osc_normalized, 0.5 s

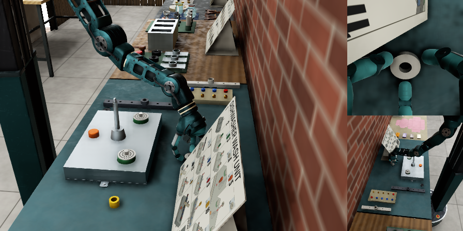R 485 -306 816, 0 0 -100, -69 73 0, 45, tips 0 -27 153, 28 16 152, -28 16 152. Base. Camera 335 -1260 1504, 9 87 -49, 99 -10 0

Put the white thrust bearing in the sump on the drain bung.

[0.000, 0.000, 0.000, 0.000, 0.000, 0.000, 0.74, 0.000, 0.047, 0.000, -0.028, -0.016, 0.000, 0.036, -0.021, -0.004, 0.000, 0.000, 0.000]
